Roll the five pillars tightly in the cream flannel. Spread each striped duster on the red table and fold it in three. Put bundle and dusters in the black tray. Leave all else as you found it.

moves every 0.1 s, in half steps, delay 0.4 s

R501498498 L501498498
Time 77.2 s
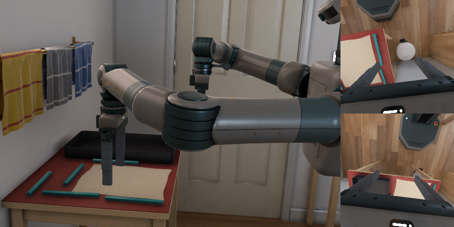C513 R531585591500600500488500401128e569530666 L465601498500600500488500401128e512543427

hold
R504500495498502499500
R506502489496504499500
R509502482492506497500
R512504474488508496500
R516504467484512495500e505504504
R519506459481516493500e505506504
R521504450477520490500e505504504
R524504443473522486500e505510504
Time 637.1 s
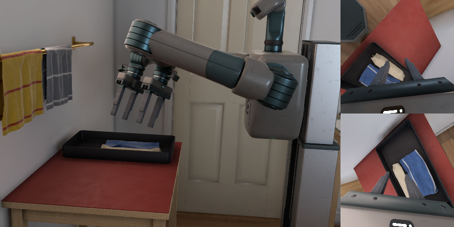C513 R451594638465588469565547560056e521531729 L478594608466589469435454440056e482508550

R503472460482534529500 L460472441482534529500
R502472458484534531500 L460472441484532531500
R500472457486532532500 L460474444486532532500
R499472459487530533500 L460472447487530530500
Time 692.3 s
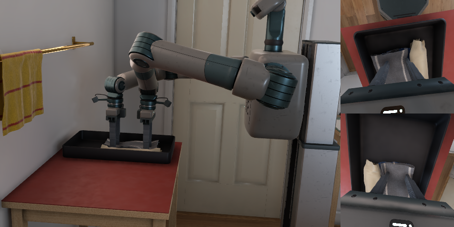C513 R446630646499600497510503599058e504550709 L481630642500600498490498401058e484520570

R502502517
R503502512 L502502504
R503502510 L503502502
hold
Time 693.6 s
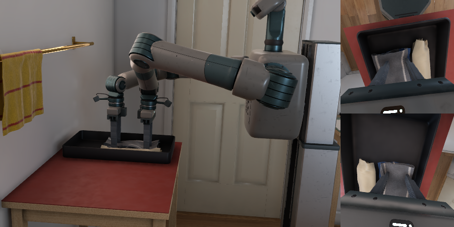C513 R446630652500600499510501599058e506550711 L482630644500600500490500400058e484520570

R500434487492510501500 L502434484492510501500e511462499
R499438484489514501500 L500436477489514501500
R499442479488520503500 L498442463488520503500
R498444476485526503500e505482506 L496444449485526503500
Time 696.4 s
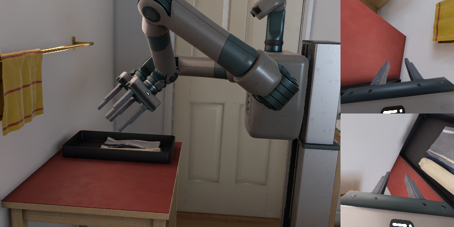C513 R439586610429565475562576522055e505547710 L452586574429566475438425478055e493485527

R478474440493524538500 L446476436495524539500e512602363
R477474442495522539500 L447476438495522539500e523606366
R476474443498520539500 L448476440497520540500e533610369
R477476444498520539500 L451474442498520542500e545610373
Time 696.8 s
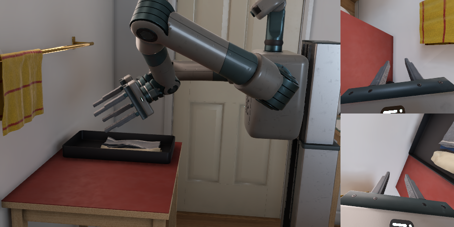C513 R435582600414549483548587510055e498552696 L443582562415550483451413490055e490498506

R478474447498518539500 L454472445498518542500e551604385
R482474448499516540500 L458472447498516542500e554596398
R482474451499514540500 L462472451499516540500e554588418
R485474453502512540500 L467472454501514541500e553582425
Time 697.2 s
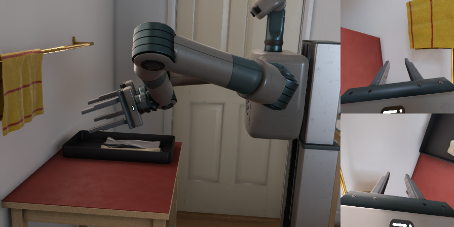C513 R430578589404526495526596501055e492559675 L432578551404528495472404498055e495519479

R486474456502510540500 L473472456501512541500e550578435
R487472457502510540500 L475472458501510541500e544576450
R491472460503508538500 L479472461502508540500
R491476465503506535500 L483476467503508535500
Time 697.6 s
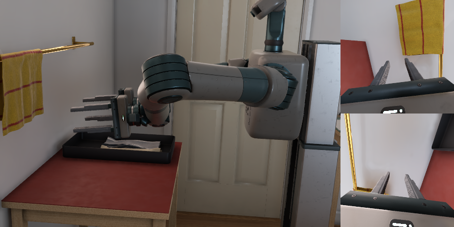C513 R427575581400507504507600500055e491561663 L425575543400508502492400500055e501530466

R495478474504504528500 L488478476502506530500
R496484482501502521500 L493482482501504521500
R500488490 L497488490500502513500
hold
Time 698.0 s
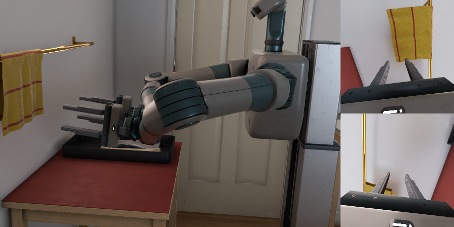C513 R424571574402485510485599501055e491563651 L420571535401485508515401499055e509542457

R503496500500500503500
hold
hold
hold
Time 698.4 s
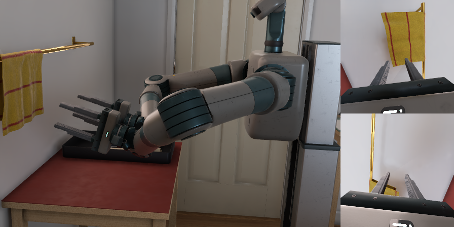C513 R423568570405471511471596503055e492565644 L418568531405471511528404497055e511546455

hold
hold
R502498507 L504498505
L504498508
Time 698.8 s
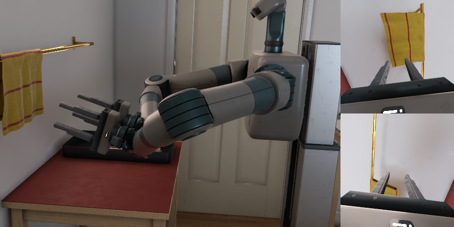C513 R423568570405470511470595503055e492565644 L418568531405471511529404497055e511546455

hold
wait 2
L502496501
hold
B500502500
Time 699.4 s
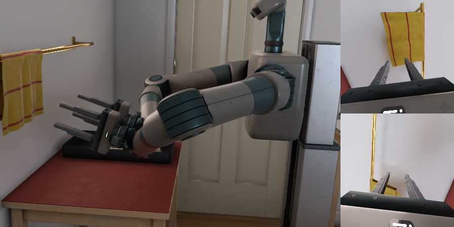C513 R423568570405470511470595503055e492565644 L418568532405471511529404497055e511546455

B500511500
B500526500
B500540500
B500549501
B500553501
B501552500
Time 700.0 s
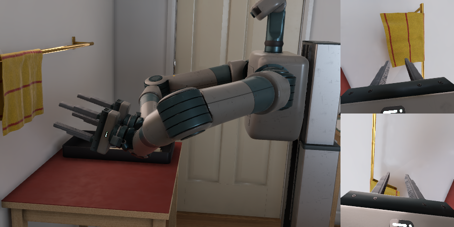C513 R422568567405470511470595503055e491565639 L418567528405471511529404497055e510546450

B501545500
B500534500
B500521500
hold
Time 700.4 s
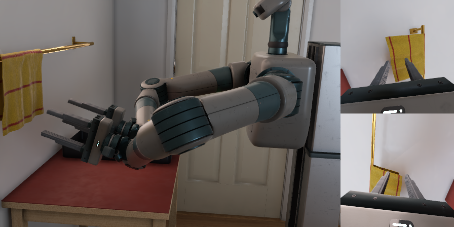C513 R420568545405470511470595504055e489565622 L415568506405471510529404497055e509546434

hold
hold
hold
hold
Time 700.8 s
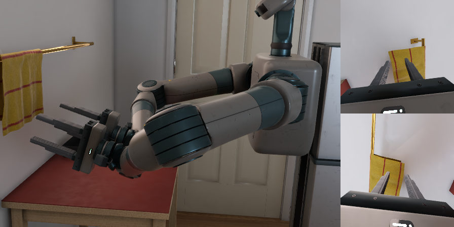C513 R418568532405470511470595504055e487565607 L414568493405471511529404497055e506546418

hold
hold
hold
hold
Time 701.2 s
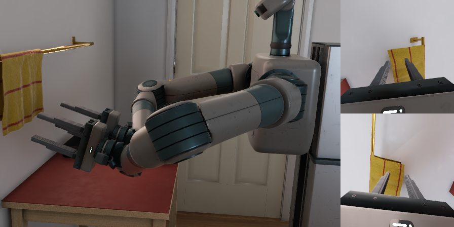C513 R418568533405470511470595503055e487565607 L414568494405471510529404497055e506546418

hold
hold
R493498502500500503500 L493498502500500503500
R482500504501500506500 L484500505499500507500
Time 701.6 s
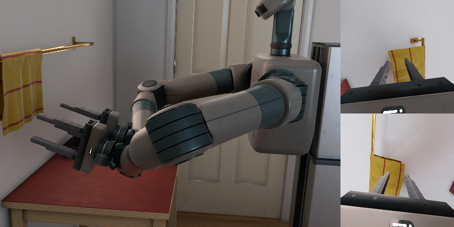C513 R418568533405470511470595503055e487565607 L414568494405471510529404497055e506546418

R466500504500500510500 L468502508501500511500
R454502505500500513500 L460504509502500514500
R448502505502500514500 L454504510502500517500
R446500504502500514500 L453500509501502516500e464520540
R447494507501500511500 L451492508501500511500e467508536
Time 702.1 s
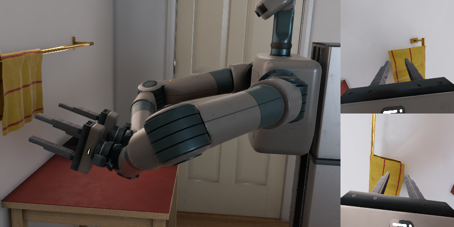C513 R416568533406468511468595504055e487565607 L411568495406468510532405497055e504548420

R447486507 L451486508501500508500e472498529
R448480508502498504500e499488489 L453480509
R449478506e499484489 L454478507
R457480507500500503500 L461480508
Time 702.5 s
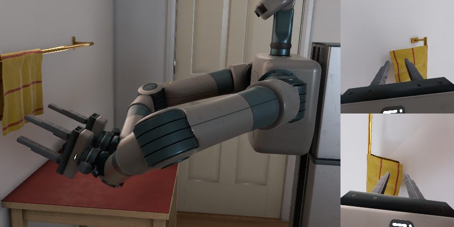C513 R407569533409461511461592504055e488567605 L404569496409461511539408496055e500551424

R468484506499500502491 L471484505500500500491
R484484505 L485486503
R498484503500500500482 L497486500500500500480
R506490502 L506490502
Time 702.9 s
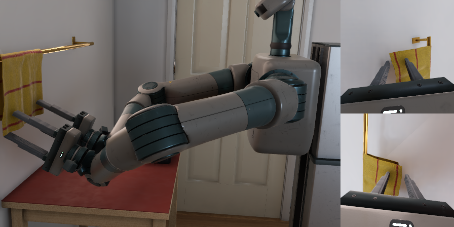C513 R398566534410458510458591505055e488566603 L395566497410458510542409495055e496550429

R509494502500500500490 L509494502500500500469
R512500501 L512498501
R512502501500500500488 L512502501499500502490
R512502501 L512502501499500502489
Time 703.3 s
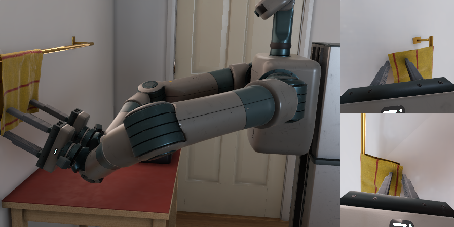C513 R395564535410458511458591505035e488564602 L393564497410458510542409495055e495549430

R512502501500500500487 L510502500500500500492
R512502501 L510502500500500500493
R512502501 L510502500500500500495
L510502500
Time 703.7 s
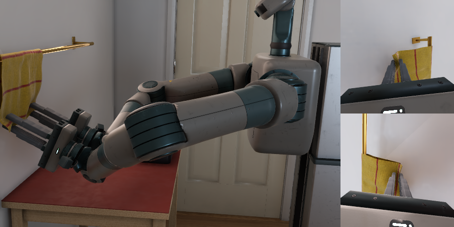C513 R396564535410458511458591505013e487564602 L394564497410458510542409495013e496549429

R506500502
hold
hold
hold
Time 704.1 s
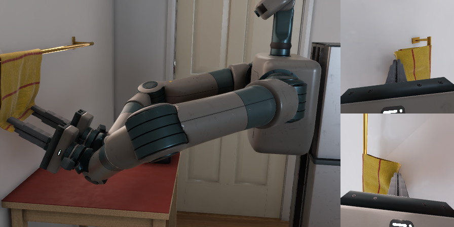C513 R398565534410458511458591505002e488565602 L395565497410458510542409495003e496549429

hold
hold
hold
hold
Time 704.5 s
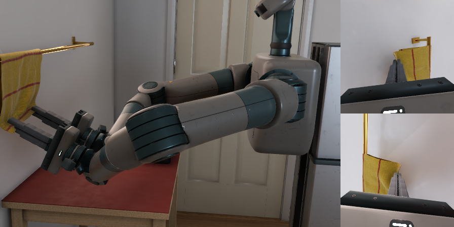C513 R398565534410458511458591505002e488565602 L396565497410458510542409495003e496550429

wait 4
R504496501 L503496502
R512494501500500497500 L509494502500500497500
R517490501499500494500 L514490501499500494500
R527484501499500489500 L523486500499500489500
R536480500498500486500 L531480499498500483500
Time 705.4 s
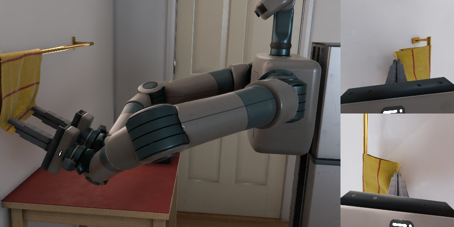C513 R398565534410458511458591505002e488565602 L396565497410458510542409495003e496550429

R541474499497500480500e493468519 L537476498496500479500
R546472500497500478500 L542472497497500475500
R548468500498500473500e494478511 L542470497497500475500e537452465
R548468500496500472500e495468514 L544468499498500473500
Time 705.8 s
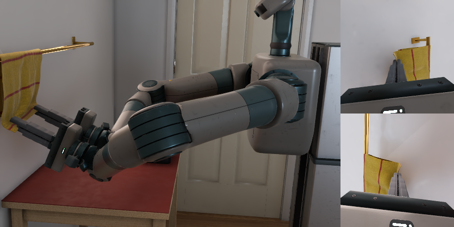C513 R402564534408463511463593504002e487563605 L398564496408463510537407496003e499547426

R548466500496500472500 L544468499496500472500
R548466500496500472500 L545468497498500470500
R547464501496500469500 L546466500496500469500
R547462501496500466500 L546464500497500468500
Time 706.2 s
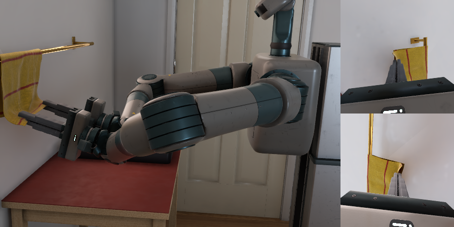C513 R408560533404475511475597503002e486559608 L404560496404475511525403497003e504542421

R544460501496502466500 L544462501496500466500
R544458501496502466500 L544460501496500466500
R544458501497502465500 L546460500495502464500e543430487
R546456503497500465500e500460490 L546460500495500464500e539432489
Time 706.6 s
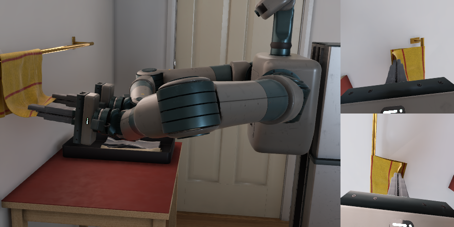C513 R416555533401492511492600501002e485553610 L411555495401492511508400499003e510534415

R548454504495500464500e501458488 L547458501495500464500e538430494
R548454504494500465500 L550458504495500464500e535434497
R550454504495500464500 L550456504497500465500e534434501
R550454504497500465500e504446485 L553456503497500465500
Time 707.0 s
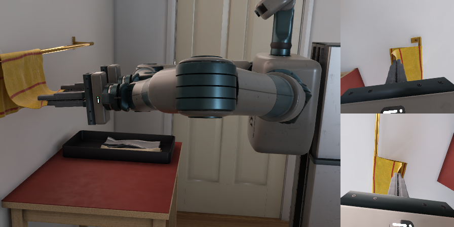C513 R423548533401512512512599499002e485548610 L418549495401512511488401502003e517524412

R555452504497500465500e507424488 L555454504497500465500
R556448506497502465500e511404496 L556452506495500464500
R558446507497502465500e516394499 L558450507497500462500
R558446510495500464500e519392505 L559450508497500462500
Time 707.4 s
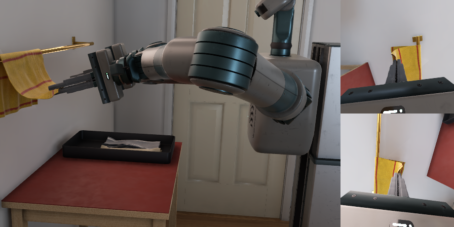C513 R430541533406533511532595496002e485541608 L426542495406532511469405504003e523513411

R558450510495500464500e523398510 L560452511495500464500
R560452511496500466500e524408511 L560456511495500464500
R559458512496500466500e524418508 L559460512496500466500
R560460514496500466500e524428508 L560462514496500466500
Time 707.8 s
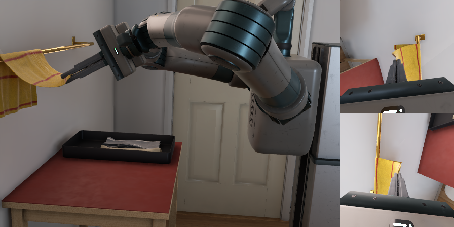C513 R439533533414551510550586494002e486527607 L434534495414550510450414506003e529502412

R559464515496500466500e524434511 L561464517496500466500
R559464518496500466500e525438514 L561466519496500466500
R561464522497500468500e523442516 L560468521497500468500e490464533
R562466525496500469500e524446518 L560470524496500469500e481474531
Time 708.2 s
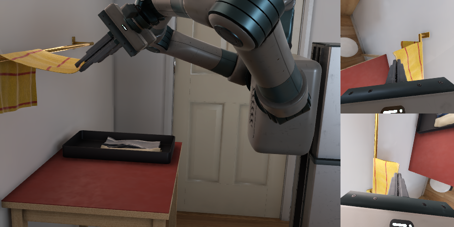C513 R448525535426567508566575493002e490510608 L444528497426567509434425508003e532492416

R560470526496500469500e523452520 L560472526496500469500e477476533
R559474528496500469500e522458524 L561476529496500469500e482472537
R560480531496500472500e522460527 L560480531496500472500e487468536
R558484532498500473500e523460533 L558486532497500475500
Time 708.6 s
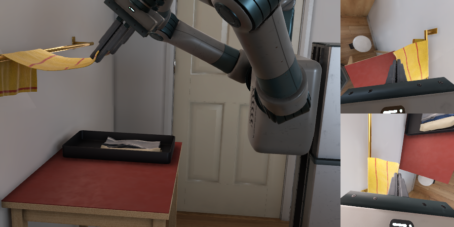C513 R459519538441581507580559491002e495497612 L455521500441581507420441509003e532483422

R559492535498500476500e523462538 L560490534498500476500
R559496538498500476500e523464543 L559496535497500478500
R559500541497500478500e522468550 L558500540497498478500
R557502544497502478500e524470554 L557502544496498479500
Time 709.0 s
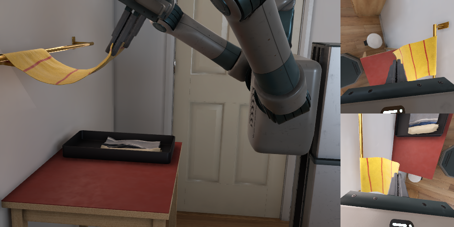C513 R467516542454588505588547490002e498492615 L463519504454589505412454510003e531480426

R556504548497502480500e526472558 L556504548497500480500
R556506551497500480500e528472559 L556506548497500480500
R558506550497500480500e530472559 L556508548499500482500
R555508550499500482500e532474557 L553508549498500483500
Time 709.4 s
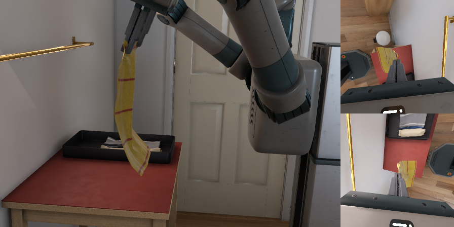C513 R476515548465594504593535490002e502485622 L472518509466594504407465511003e530475431

R552510548499500484500e533474556 L552510548499500484500
R549510545498500486500e536474555 L549510545498500486500
R547512541499500489500e538474552 L547514541499500489500
R545514540499500489500e536478548 L543516539499500489500
